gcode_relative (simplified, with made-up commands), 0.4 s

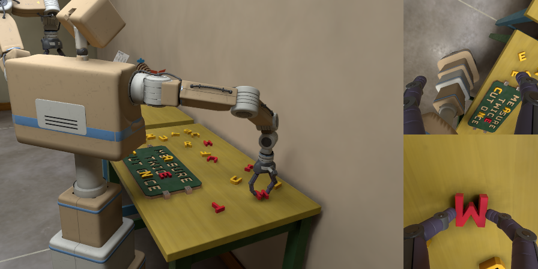R 250 -648 13, 1 0 -100, -53 85 0, 40, tips 0 -29 146, 0 28 146. L 322 382 403, 0 0 -100, 95 -31 0, 126, tips 0 75 146, 0 -74 147. Base. Camera -952 -719 701, 90 26 -36, 29 -95 5

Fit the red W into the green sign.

T1 G91 G1 X10.6 Y55.3 Z31.9 A-0.1 B0.1 C10.6 S25.4
T1 M100 (thumb) 0.0 1.5 0.2
T2 G91 G1 X0.1 Y-0.3 Z0.1
